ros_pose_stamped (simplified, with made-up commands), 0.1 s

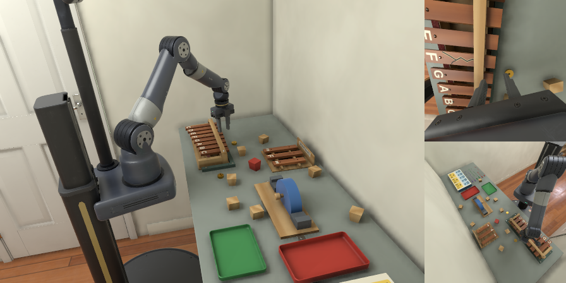R 517 247 97, 0 -1 -100, 99 17 0, 38. Base. Camera -17 -1040 737, 30 84 -45, 92 -38 -9
pose: {position: {x: 0.5173, y: 0.2473, z: 0.0967}, orientation: {x: 0.645, y: 0.764, z: -0.004, w: 0.003}}
gripper: {position: 0.0384}
base: {forward: 0.0000, left: 0.0000, turn_left: 0.000}

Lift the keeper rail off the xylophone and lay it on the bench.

pose: {position: {x: 0.4957, y: 0.2585, z: 0.0958}, orientation: {x: 0.706, y: 0.708, z: -0.005, w: 0.002}}
base: {forward: -0.0001, left: 0.0001, turn_left: 0.000}
